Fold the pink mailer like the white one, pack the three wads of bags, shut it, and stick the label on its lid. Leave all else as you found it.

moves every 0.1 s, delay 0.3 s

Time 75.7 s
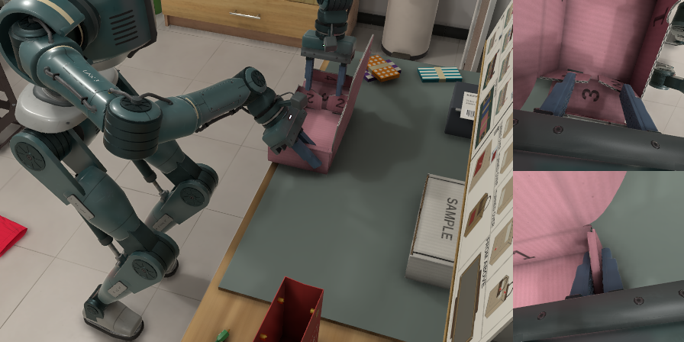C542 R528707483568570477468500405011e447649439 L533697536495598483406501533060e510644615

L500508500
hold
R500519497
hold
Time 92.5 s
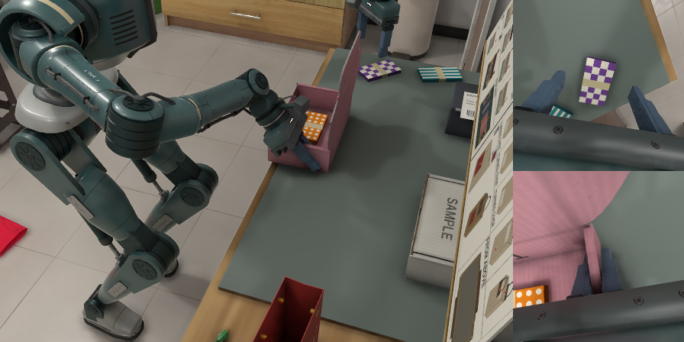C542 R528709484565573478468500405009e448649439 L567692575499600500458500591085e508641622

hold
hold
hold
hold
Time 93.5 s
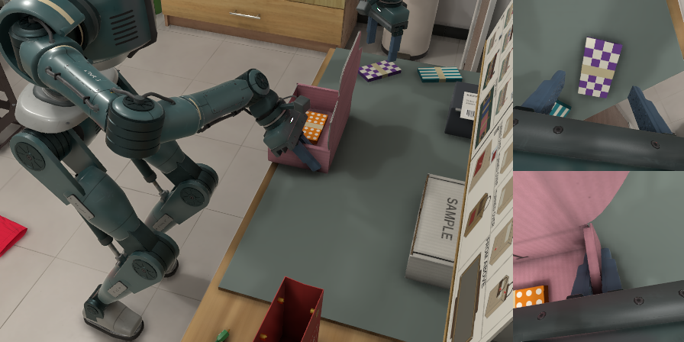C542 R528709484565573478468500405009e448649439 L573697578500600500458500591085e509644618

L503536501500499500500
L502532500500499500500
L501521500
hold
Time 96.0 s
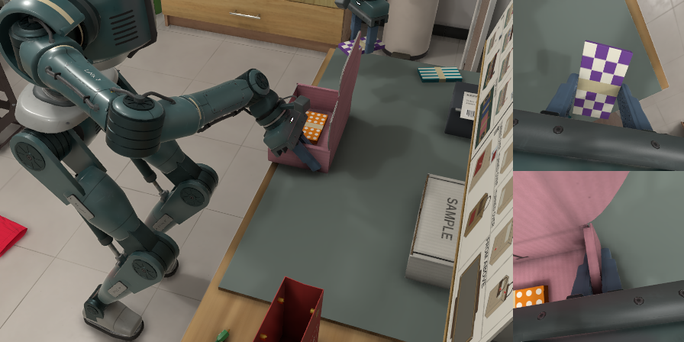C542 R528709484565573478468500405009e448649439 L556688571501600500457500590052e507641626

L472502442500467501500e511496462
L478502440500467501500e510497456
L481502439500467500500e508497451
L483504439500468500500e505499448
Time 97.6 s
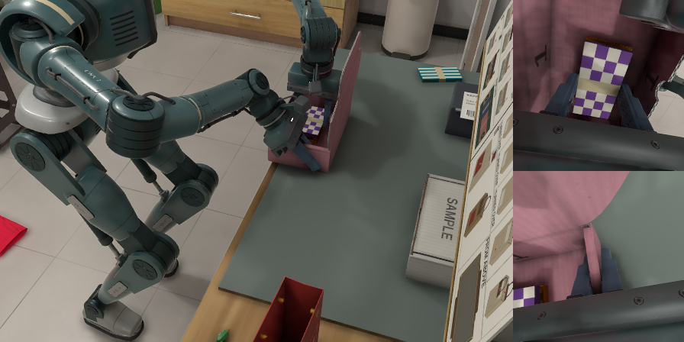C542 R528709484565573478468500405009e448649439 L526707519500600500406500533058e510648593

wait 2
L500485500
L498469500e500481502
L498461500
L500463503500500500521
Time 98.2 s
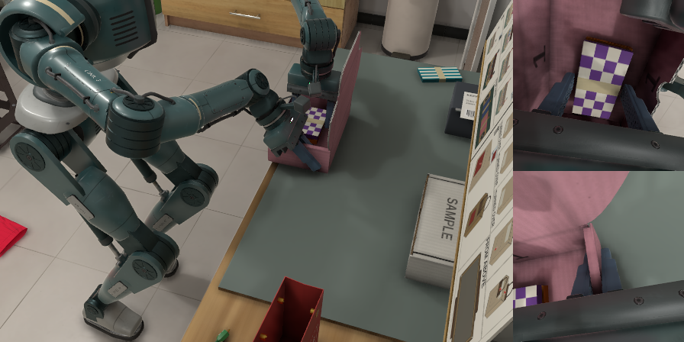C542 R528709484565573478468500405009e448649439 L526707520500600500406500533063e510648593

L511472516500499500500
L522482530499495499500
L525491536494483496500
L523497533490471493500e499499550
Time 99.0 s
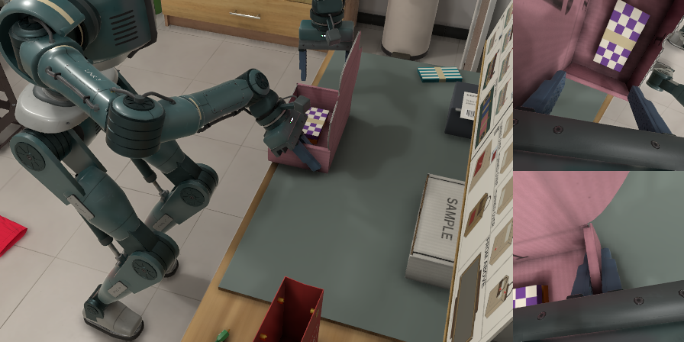C542 R528709484565573478468500405009e448649439 L535687534507599492401508510084e510639610

L535502528487463491500
L538501526487464491500
L542500525487463490500
L545501524487463490500e497504508
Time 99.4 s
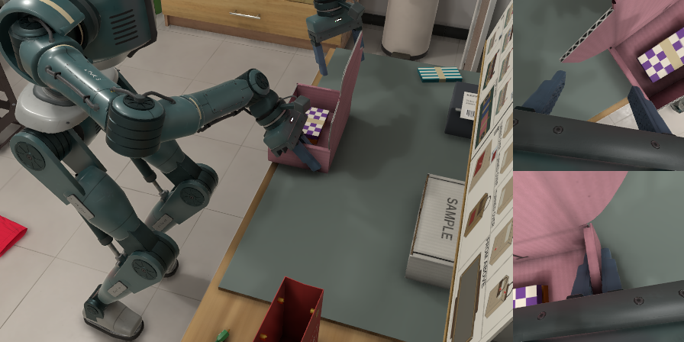C542 R528709484565573478468500405009e448649439 L546687547528594482413518455084e507640627

L548501523487463491500e500503500
L551502522487464491500
L553507521489469491500
L555514520491475493500
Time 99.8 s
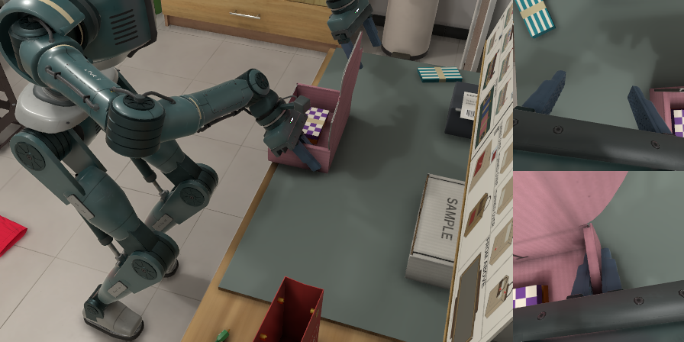C542 R528709484565573478468500405009e448649439 L563687558550585486451514414084e505643634

L557525520495486496500
L554533518
L535524512500499499500
L512510503
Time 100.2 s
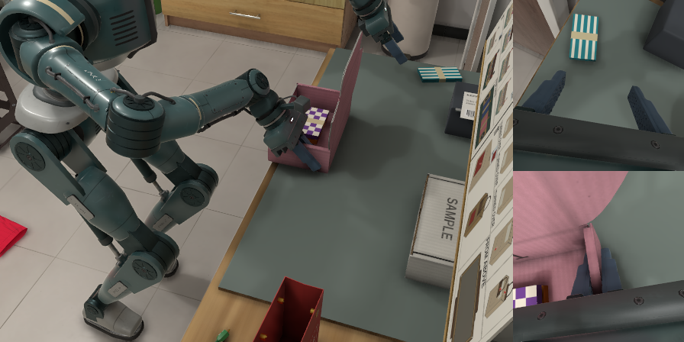C542 R528709484565573478468500405009e448649439 L586689567563577499496501400084e507647629

L502501499
hold
L503503499
L511512500500499500500
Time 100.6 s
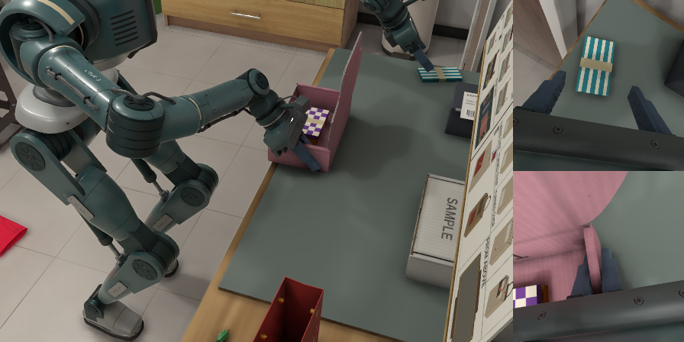C542 R528709484565573478468500405009e448649439 L600698573565576501502500400084e508652622

L521521501500497500500
L525527501
L524525500500498500500
L515517500
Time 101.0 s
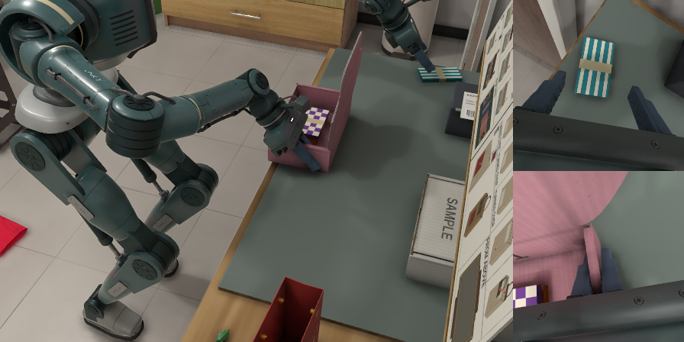C542 R528709484565573478468500405009e448649439 L602700573565576501502500400084e509653620

hold
hold
L501500500501500500461
hold
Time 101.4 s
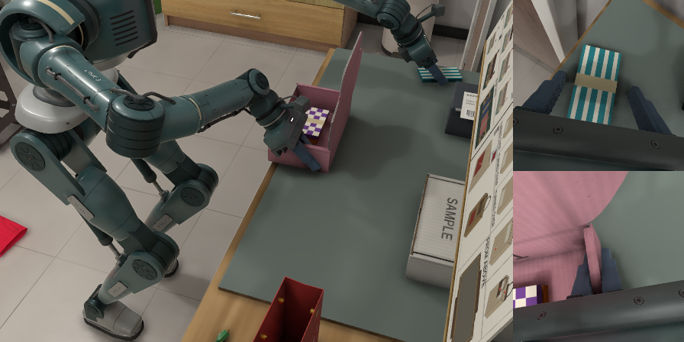C542 R528709484565573478468500405009e448649439 L611709573564576503505500400084e510658607

hold
hold
hold
hold
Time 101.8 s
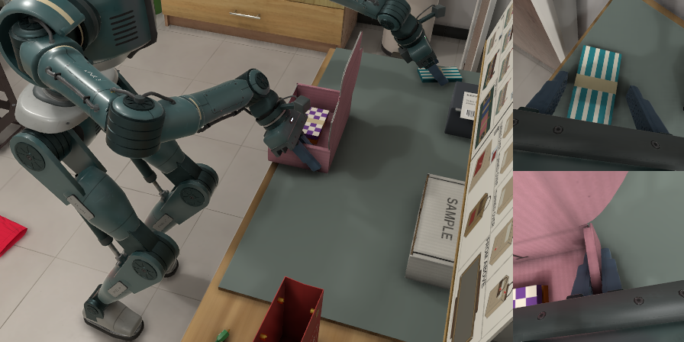C542 R528709484565573478468500405009e448649439 L611709574565576503505500400074e510658606

hold
hold
hold
hold
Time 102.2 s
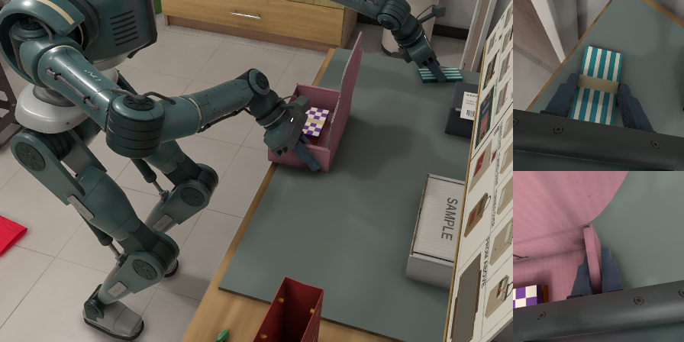C542 R528709484565573478468500405009e448649439 L611709574565576504505500400052e510658606

L501502500500500500490
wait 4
L496490500e501490511
L490476498
L479464490
L468461482499500501500
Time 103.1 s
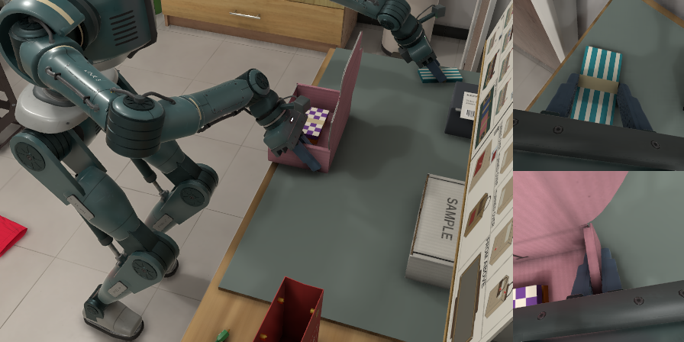C542 R528709484565573478468500405009e448649439 L611709573564576504505500400052e510658606

L457465482
L449473488500500501500
L444485497e492489535
L441494503e489493535
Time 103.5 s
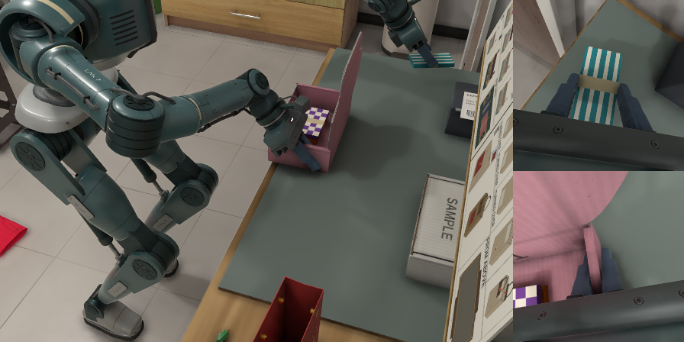C542 R528709484565573478468500405009e448649439 L600693569565576503505500400052e509650617

L439499507500500501500e487496535
L439501508e487498530
L439500508e488498525
L440500506500501501500e488498523
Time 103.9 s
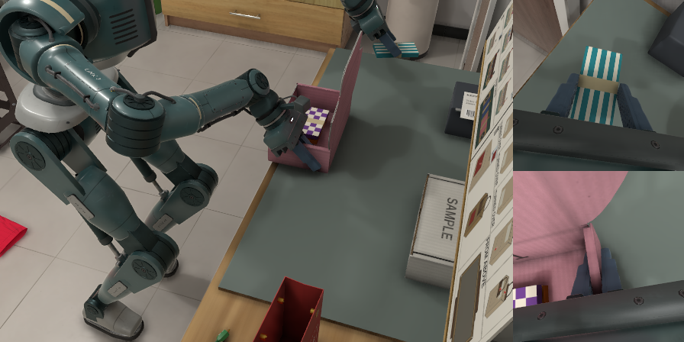C542 R528709484565573478468500405009e448649439 L575687568565576503505500400052e506645631

L447500498500508501500
L456501489500516501500
L470501481500527501500
L481502476500536501500
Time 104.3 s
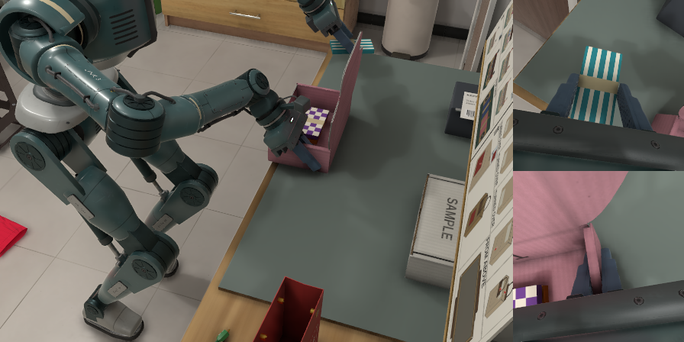C542 R528709484565573478468500405009e448649439 L550687571565576502503500400052e500645643

L488502472500540501500
L490501469500541501500
Re499508500 L491501468499541500500e496498504
L491501469499541500500
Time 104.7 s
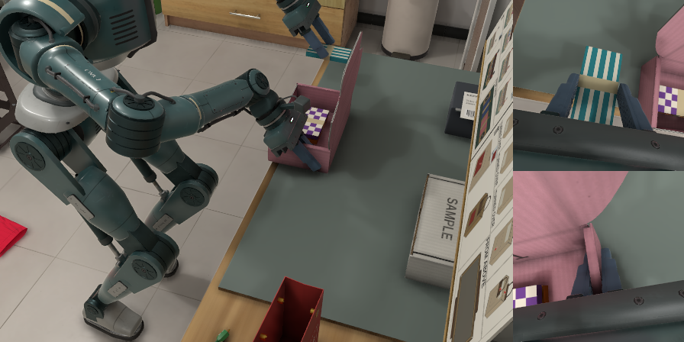C542 R528709484565573478468500405009e448649439 L538687563560576475462500408052e496645650

L491501469500541500500
L491501469500540500500
L492501469500540500500
L491501469500540500500
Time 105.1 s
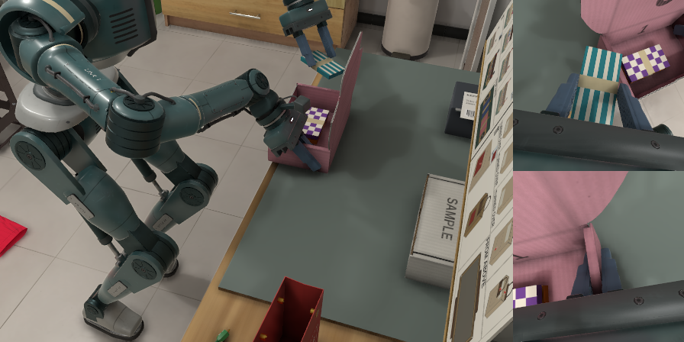C542 R528709484565573478468500405009e448649439 L533687550535577446416500446052e494645652

L491502470499541500500
L492503470499538499500
L493507461499526499500e518506455
L494513453500512499500
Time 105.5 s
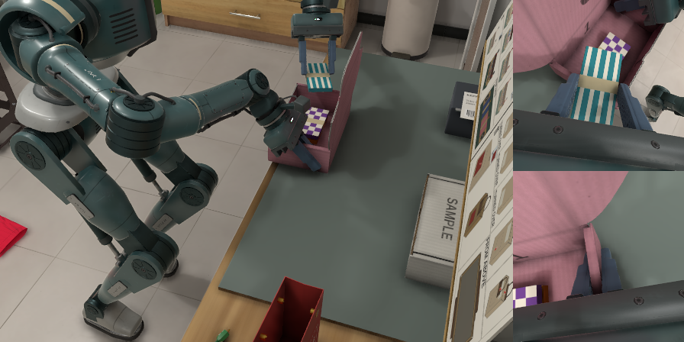C542 R528709484565573478468500405009e448649439 L529687537499577436400499501052e500647643

L497525468
L500534488
L501530500500500500500
L500520501500501500512
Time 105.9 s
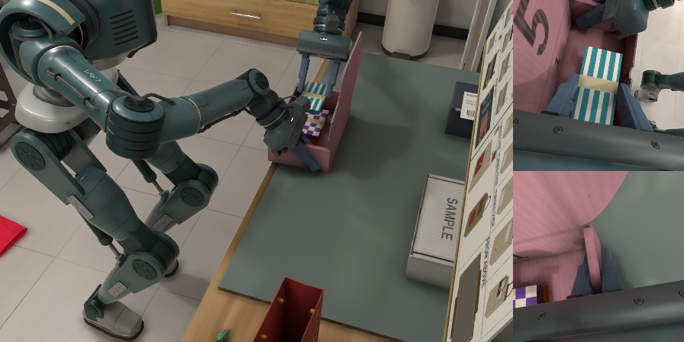C542 R528709484565573478468500405009e448650439 L526691520479576439406500533052e508651625

L500510500
L501504500
hold
hold
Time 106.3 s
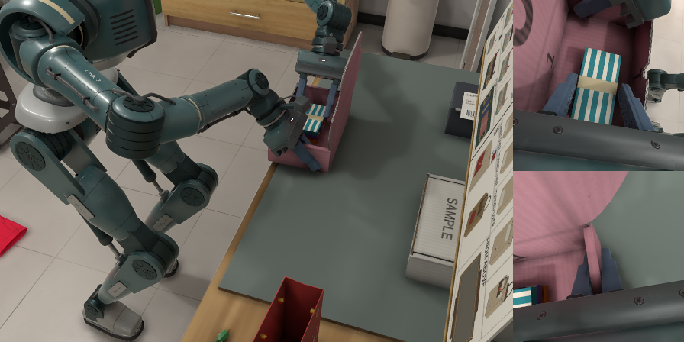C542 R528709484565573478468500405009e448650439 L526702520479576439406500533060e508657622

hold
L499479501
L497457504500500501473e501478506
L501449517e499473514
L508455530
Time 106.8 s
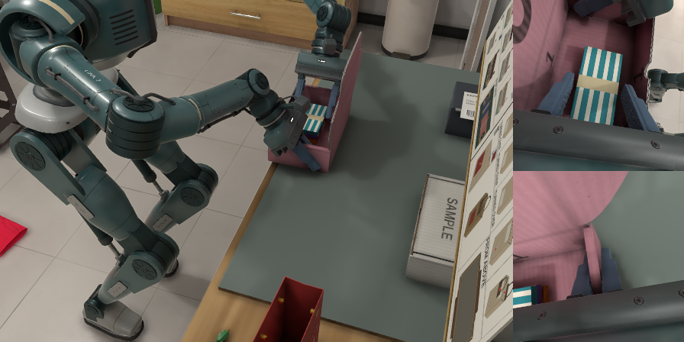C542 R528709484565573478468500405009e448650439 L526702520479576439406500533064e508657622

L512457537
L512457537501499501500
L512461532501496504500
L514467524502491510500
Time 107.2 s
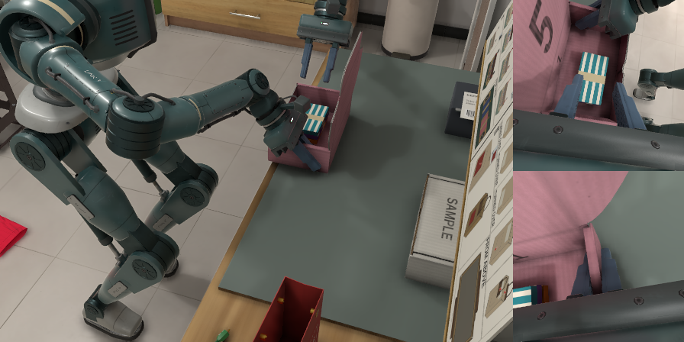C542 R528709484565573478468500405009e448650439 L527681529479576439406500533037e507648628

L513478513503482520500e500489500
L510489503505474529500e501493497
L509495497506469534500e502497495
L510496495506469534500e501497496
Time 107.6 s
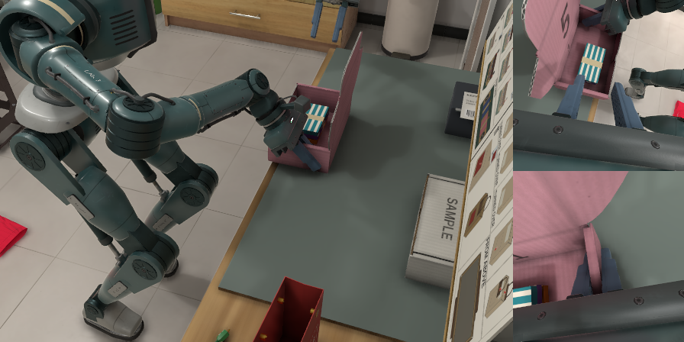C542 R528709484565573478468500405009e448650439 L532665541477575438403490524037e504642635

L511496494505469534500
L511496494505469534500
L511497494506468534500
L511497493506469534500
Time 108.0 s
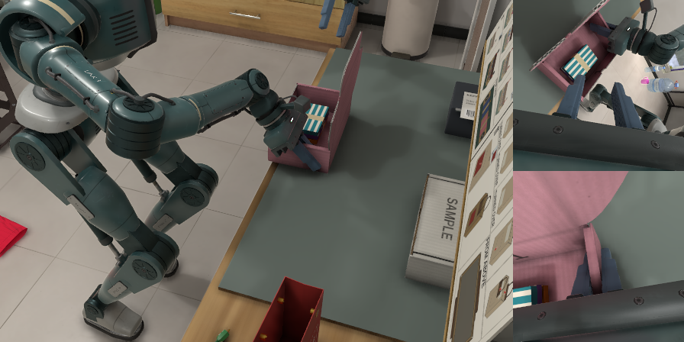C542 R528709484565573478468500405009e448650439 L536662541471567432419445481037e504640634

L511496493507471535500e500496498
L511497493507474538500e503499492
L511496493508476539500e505506488
L511497494508478540500e507516485
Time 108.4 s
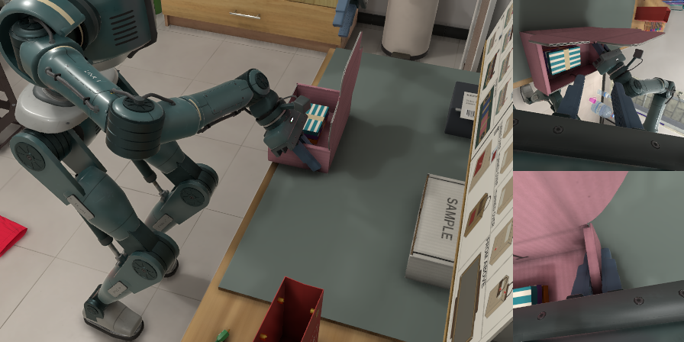C542 R528709484565573478468500405009e448650439 L540660538472558424470419449037e505640634

L510496493508478541500e506518486
L510497493508478540500e504516489
Re498509499 L511497493508478541500e503514491
L511496494508478541500e502514492
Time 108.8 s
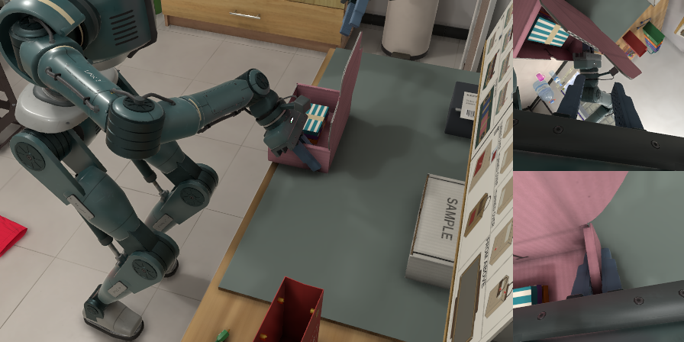C542 R528709484565573478468500405009e448650439 L544658536467550420536428441037e506642629

L511496494508478541500e501512495
L510497494507480537500e500512497
L507499495504487524500e500507499
L503500498501495509500
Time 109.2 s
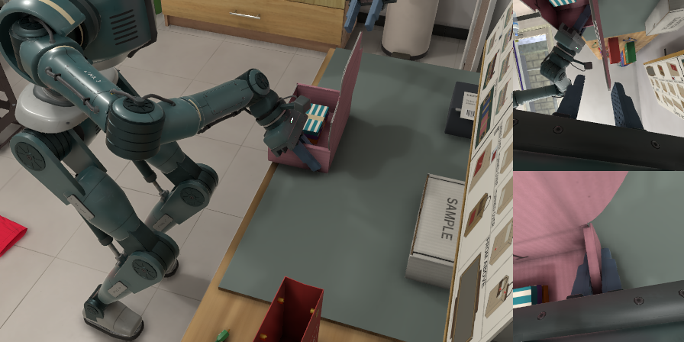C542 R528709484565573478468500405009e447650439 L548656533467539414584472454037e508649625

hold
L501501500
L500501497
L497505488
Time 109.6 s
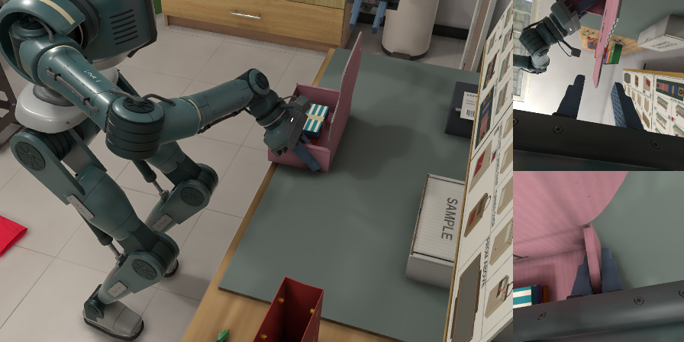C542 R528709484565573478468500405009e448650439 L550655532469534411595500467037e508652624

L493509478501500500464
L493510477
L495508482
L498505490
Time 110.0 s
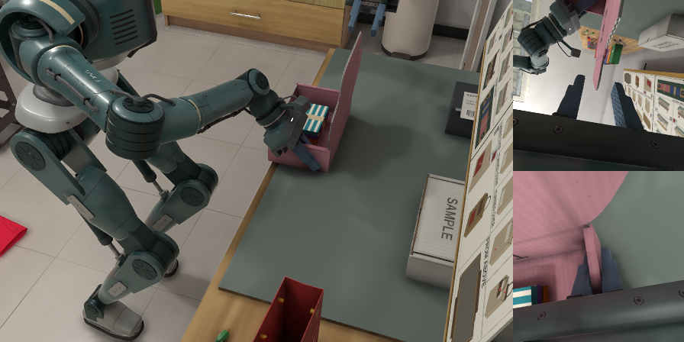C542 R528709484565573478468500405009e447650439 L549656529469534411595500467037e508652623

hold
L501501499
L501501500499500497500
L497502501493501482500
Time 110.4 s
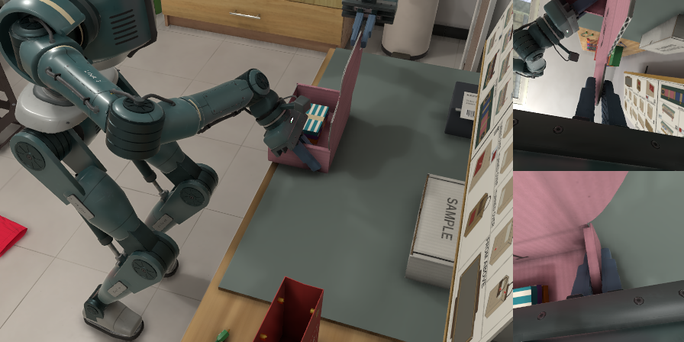C542 R528709484565573478468500405009e448650439 L547658523470535411595500467005e509654620

L492503503487501465500
L490506504484500456500e486519537
L491508503484501454500
L493510502484501454500
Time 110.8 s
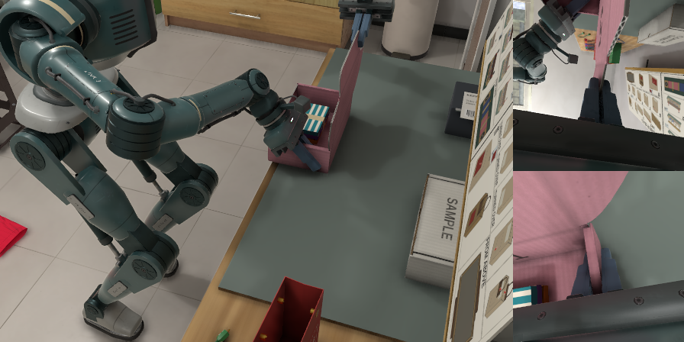C542 R528709484565573478467500405009e448650439 L546659523475534409593481468002e508655623

L494511502484501453500
L495513501484501454500
L497514500484501454500
R501510497 L499514499484501454500e480547492
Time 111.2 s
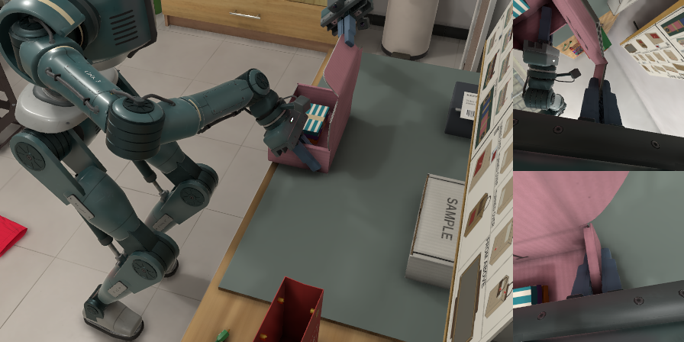C542 R528709484565573478467500405009e448650439 L541661524495522403560422480002e502664636

L501514498484501454500e480548482
L503514497484501454500e481547472
L504513497485500457500
L504509497490499473500
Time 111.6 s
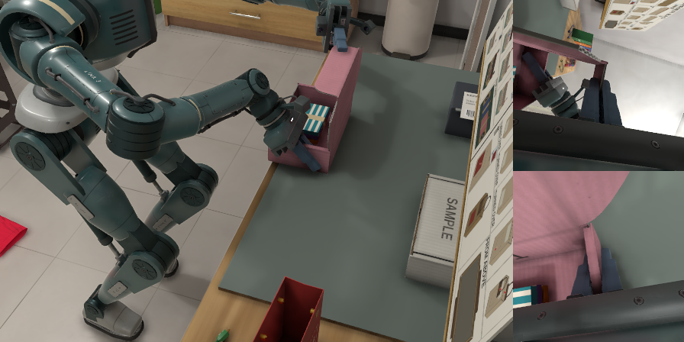C542 R528709484565573477467500406009e448650439 L540666525501499400497400501002e494682637

L503505497496499490500
hold
L501502498500499500500
hold
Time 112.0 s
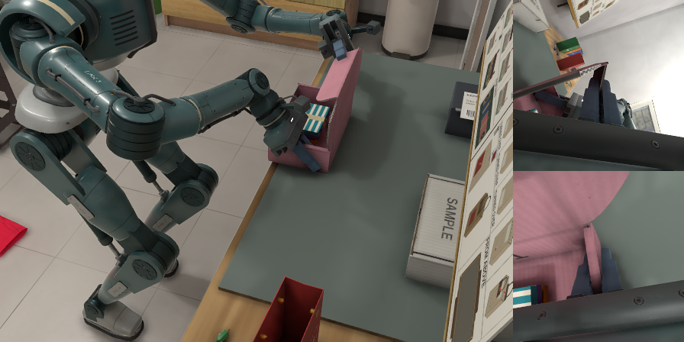C542 R528709484565573477467500406009e448650439 L541669525496482402450415518002e487697626

hold
L500497499507499520500
L498492499514499540524
L498490500517500549500e521450533
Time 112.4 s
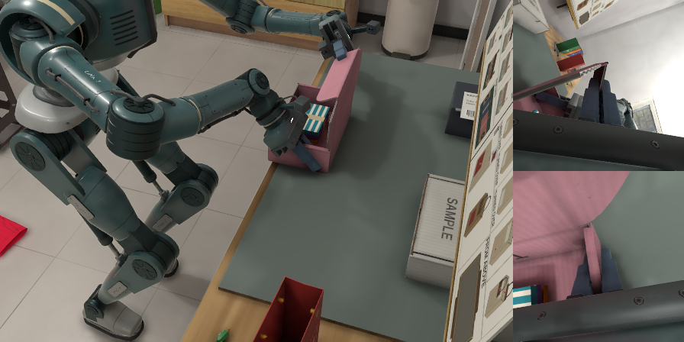C542 R528709484565573477467500406009e448650439 L541669525496482402450415518002e487698626

L501490500517500549500
L505489500517500548500
R501509497499500497525 L505490501516500545500
R501504496 L505491509511499532500
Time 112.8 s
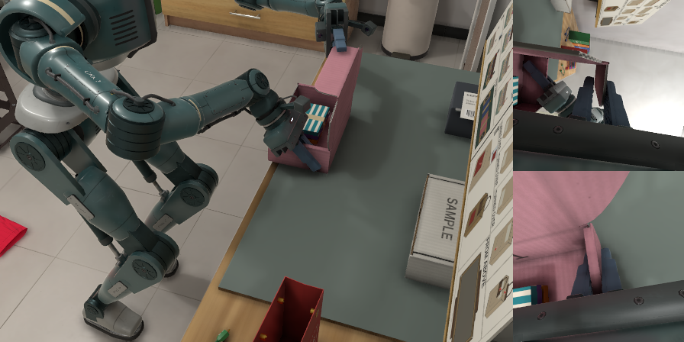C542 R528709484565573477467500406009e448650439 L540665525501501400502400499019e492685635

R500497496 L504493519506499517500
R500492497 L503493529502500507500
R498488499500500498500 L503493533501502499514
R492480502503499502500e494484494 L504497524505508485500e498492507
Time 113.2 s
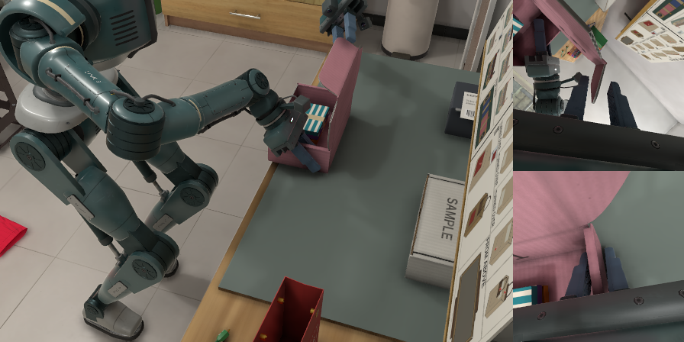C542 R528709484565573478467500405023e448650439 L542661527497519402553417482026e499668639

R485472504507499507500 L505502511509515471500e508488492
R482467504509500509500 L506504502511520464500
R482468504510502510506 L506506501512520463500
R488468500515512510500 L507505502512520463500
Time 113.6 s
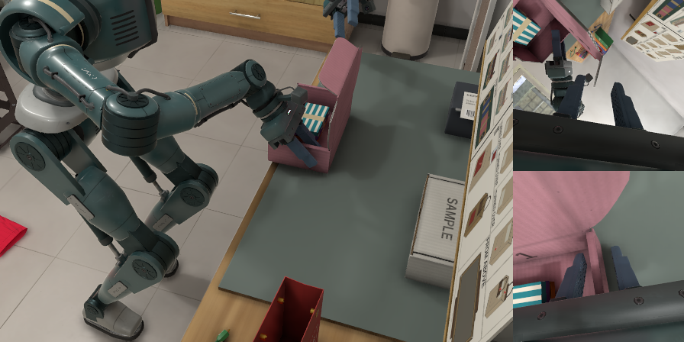C542 R526702484564574480468502405034e446647438 L543659538492526404542413473040e497665645

R494469495519524512500 L506505503512519463500
R498471491521531513500 L506505502512520462500
R500472491521532513500 L507505502512521463500
R502475491521531513500 L507505502511526468500
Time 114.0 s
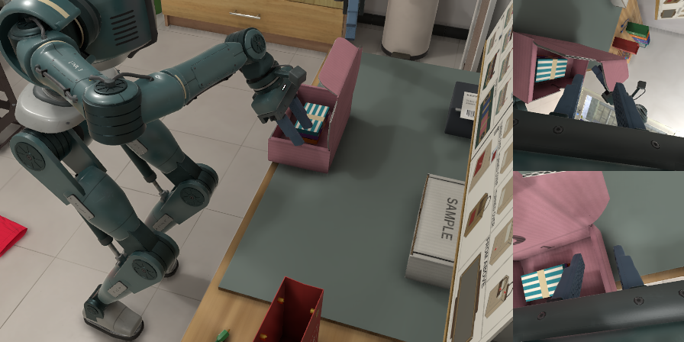C542 R519688484551585489456514411040e442639435 L546661539485548414482413454040e502660637

R505477490521531513500 L507505503510531473500e510485476
R508481489521532513500 L507505503510535476500e510483471
R511484488521531512500 L506504502510535477500e509482470
R514488486521531512500 L505505502511535476500e507483472
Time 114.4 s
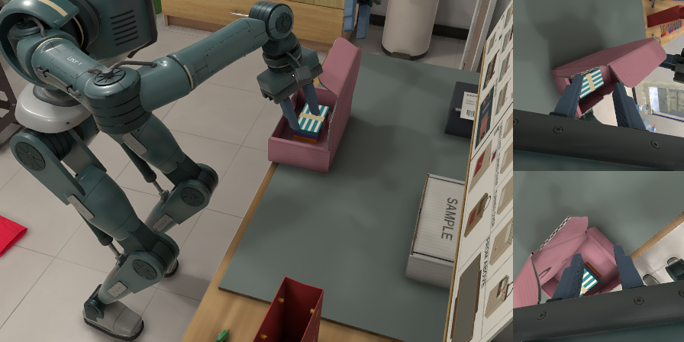C542 R520677481530595499419525448040e443635437 L548663540487568428429443459040e506655630

R516490485521531513500 L506505503511535476500
R518492485521531513500 L507505503510535477500
R519495485519529511500 L507505503510533478500
R513497490512518507500 L504503501506521486500
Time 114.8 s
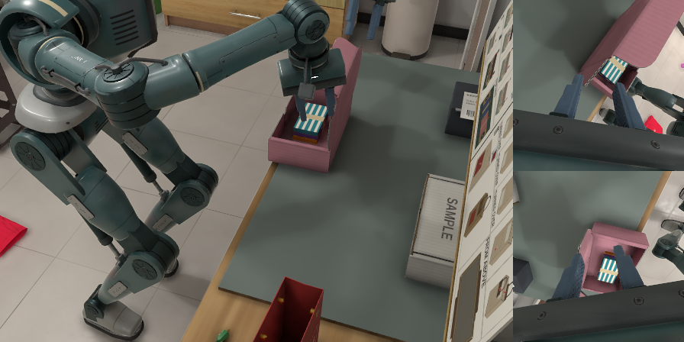C542 R525670475515597519401516497040e447634440 L551665541482584448403477497040e509648618

hold
R500500500500501500500 L500500501500501499500
L500500500
hold
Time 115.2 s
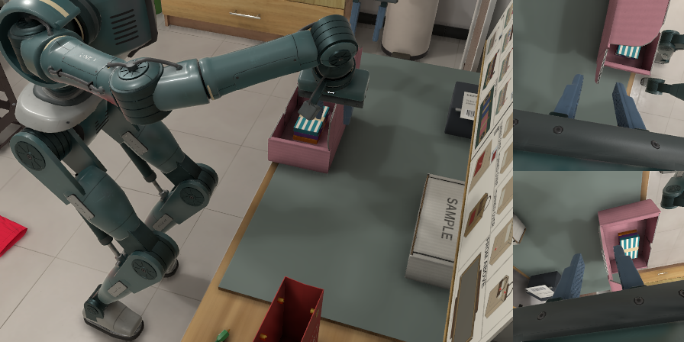C542 R531668470511592537405499532040e452635444 L553667542487593465406500533040e510643611

hold
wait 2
L499499500
hold
hold
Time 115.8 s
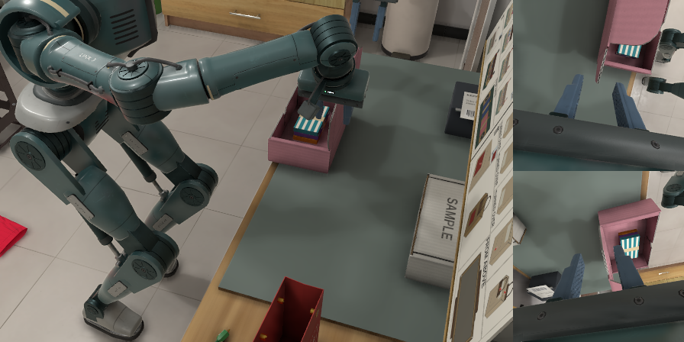C542 R530668470512593536405499532040e451635444 L553667542488593464406500533040e510643611

hold
R500510506 L499511497
R499520511499501499460 L498522493500500500460
R500525512 L497527491e500512501
R502522509 L497523491e500508500
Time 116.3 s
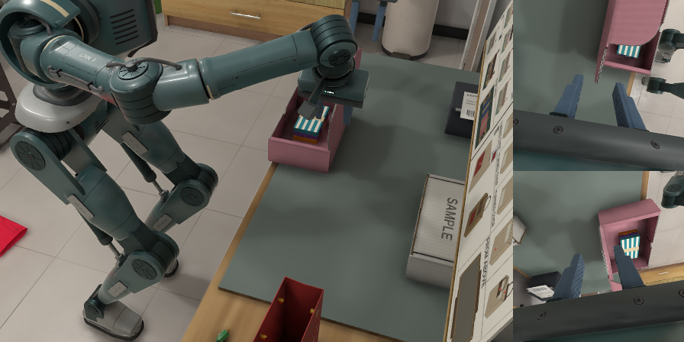C542 R530668470512593536405499532040e451635444 L553667542488593464406500533040e510643611

R502514505 L498514495
R501505502 L499505498
hold
R499500500500501500500 L499500500500499500500
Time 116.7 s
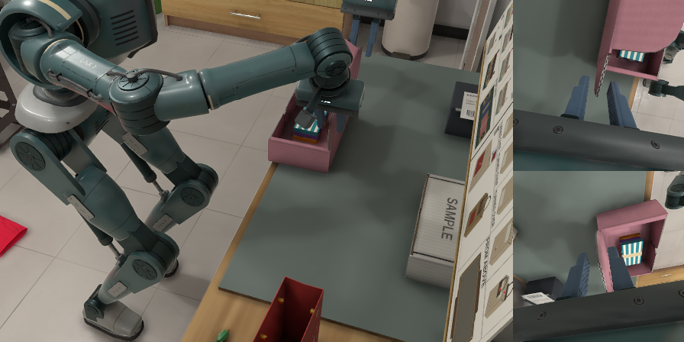C542 R531677475513593535406500533022e451640443 L552676539488593464406500533021e510647611

R498500501500509500500 L497500500500491500500
R495500503500520500500 L494500501500480500500
R492500506500533500500 L490500501500467500500
R490500508500543501500 L487500499500458500500
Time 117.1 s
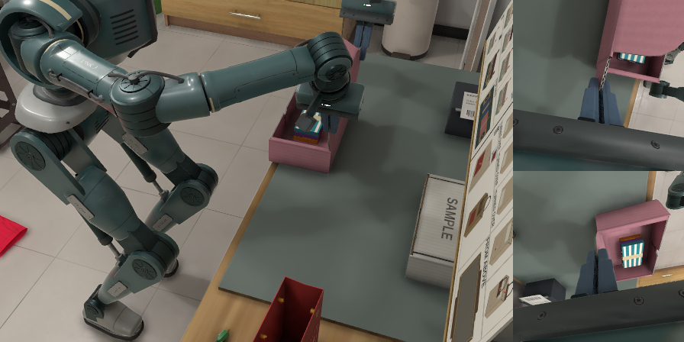C542 R531678475513593535406500533002e451640443 L552677538488593464405500532003e510648612

R490500511500548501500 L485500497500453501500
R491501513500549501500 L485500494500451501500e499493506
R493501515500548499500 L485501493499452499500
R494502515500546497500e506483508 L485502491498455497500
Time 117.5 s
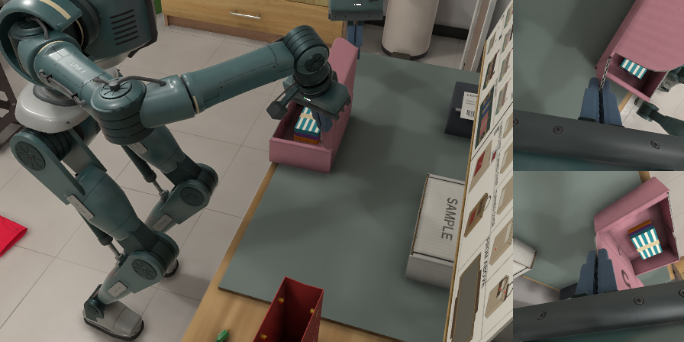C542 R528678477527593526429501570002e444639436 L548677539505593463401501489002e509650621

R494504516500545492500e510486511 L485504490495455493500
R493506516499544488500e514491514 L484506490492457490500
R491510514499537482500 L484509493489464485500
R489513512498527477500 L483513496486474480500
